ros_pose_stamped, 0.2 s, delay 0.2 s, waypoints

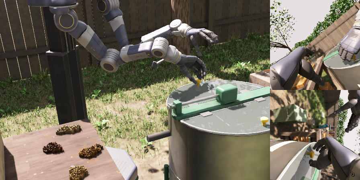R 657 -65 955, 64 -17 -74, 26 97 0, 40, tips 15 19 125, 21 74 125, 4 75 125, -12 74 122, -28 76 109. L 658 112 1054, 59 -39 -71, -59 39 -71, 96, tips 15 12 123, 21 -106 124, 4 -106 125, -13 -107 122, -28 -104 102. Camera 919 -1381 1488, -37 84 -40, 92 38 -6
right_pose: {position: {x: 0.6567, y: -0.0649, z: 0.9552}, orientation: {x: 0.123, y: 0.926, z: -0.047, w: 0.354}}
right_gripper: {position: 0.0400}
right_thumb: {thumb_x: 0.0151, thumb_y: 0.0193, thumb_z: 0.1245}
right_index: {index_x: 0.0210, index_y: 0.0739, index_z: 0.1254}
right_middle: {middle_x: 0.0043, middle_y: 0.0747, middle_z: 0.1250}
right_ring: {ring_x: -0.0124, ring_y: 0.0745, ring_z: 0.1219}
right_little: {little_x: -0.0281, little_y: 0.0758, little_z: 0.1088}
left_pose: {position: {x: 0.6583, y: 0.1118, z: 1.0542}, orientation: {x: -0.439, y: 0.813, z: -0.337, w: 0.181}}
left_gripper: {position: 0.0960}
left_thumb: {thumb_x: 0.0151, thumb_y: 0.0120, thumb_z: 0.1231}
left_index: {index_x: 0.0211, index_y: -0.1057, index_z: 0.1242}
left_middle: {middle_x: 0.0040, middle_y: -0.1062, middle_z: 0.1253}
left_ring: {ring_x: -0.0125, ring_y: -0.1069, ring_z: 0.1215}
left_little: {little_x: -0.0281, little_y: -0.1044, little_z: 0.1022}

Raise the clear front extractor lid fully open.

right_pose: {position: {x: 0.6578, y: -0.0658, z: 0.9461}, orientation: {x: 0.123, y: 0.926, z: -0.047, w: 0.355}}
right_gripper: {position: 0.0196}
right_thumb: {thumb_x: 0.0153, thumb_y: 0.0304, thumb_z: 0.1245}
right_index: {index_x: 0.0210, index_y: 0.0625, index_z: 0.1255}
right_middle: {middle_x: 0.0044, middle_y: 0.0654, middle_z: 0.1250}
right_ring: {ring_x: -0.0124, ring_y: 0.0613, ring_z: 0.1219}
right_little: {little_x: -0.0275, little_y: 0.0640, little_z: 0.1088}
left_pose: {position: {x: 0.6583, y: 0.1120, z: 1.0542}, orientation: {x: -0.438, y: 0.815, z: -0.335, w: 0.181}}
